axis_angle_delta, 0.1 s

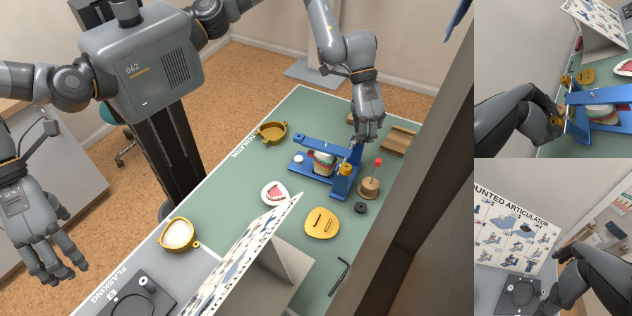R 469 -379 308, -1 0 -100, 98 -17 -1, 96, tips 17 -13 122, 29 106 123, 6 107 125, -18 107 121. L 582 310 142, 7 2 -100, -84 55 -5, 15, tips 17 -30 123, 25 -61 125, 6 -63 125, -14 -43 56. Base. Camera 888 -260 766, -57 34 -75, 63 77 -14

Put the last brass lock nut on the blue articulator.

right position: 0.0 0.1 0.0; rotation: -0.33 -0.94 -0.05 0.1; thumb: 0.0 0.0 0.0
left position: -0.1 0.2 -0.2; rotation: 0.00 0.05 -1.00 15.5; gripper: 0.1; thumb: 0.0 -1.9 -0.6; index: -0.1 1.0 -0.3; middle: 0.0 1.3 -0.6; ring: 0.0 0.1 0.1
base: 0.0 0.0 0.0
